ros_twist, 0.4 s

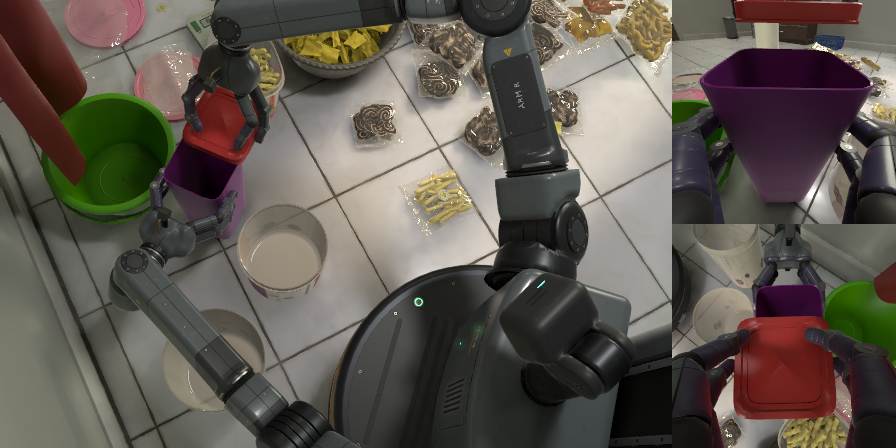R 663 -360 358, 6 49 -87, 99 -12 -1, 67, tips 22 -51 176, 22 35 174, -22 75 175, -22 -76 175. L 686 -265 226, -13 -94 -30, -99 13 0, 120, tips 22 71 177, 22 -68 176, -22 -67 176, -22 69 176. Camera 334 192 1632, 4 -32 -95, -95 -29 6

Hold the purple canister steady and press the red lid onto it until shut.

right_twist: {linear: {x: 0.024, y: 0.012, z: -0.001}, angular: {x: 0.01, y: 0.00, z: 0.03}}
right_gripper: {position: 0.067}
right_thumb: {thumb_x: 0.000, thumb_y: 0.000, thumb_z: 0.000}
right_index: {index_x: 0.000, index_y: 0.000, index_z: 0.000}
right_middle: {middle_x: 0.000, middle_y: 0.000, middle_z: 0.000}
right_ring: {ring_x: 0.000, ring_y: 0.000, ring_z: 0.000}
left_twist: {linear: {x: 0.000, y: 0.000, z: 0.000}, angular: {x: 0.00, y: 0.00, z: 0.00}}
left_gripper: {position: 0.105}
left_thumb: {thumb_x: 0.000, thumb_y: 0.000, thumb_z: 0.000}
left_index: {index_x: 0.000, index_y: 0.000, index_z: 0.000}
left_middle: {middle_x: 0.000, middle_y: 0.000, middle_z: 0.000}
left_ring: {ring_x: 0.000, ring_y: 0.000, ring_z: 0.000}
